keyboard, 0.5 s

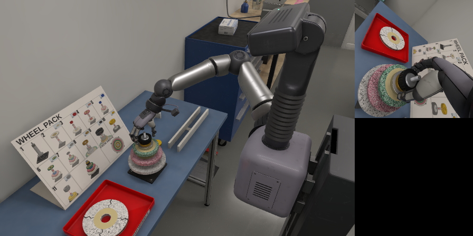R -123 633 744, 1 100 0, -85 1 -53, 58, tips 13 4 105, 20 75 105, 6 75 105, -9 34 55. Base. Camera 806, 0 59 81, 100 0 0

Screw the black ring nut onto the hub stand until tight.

> q60 x1
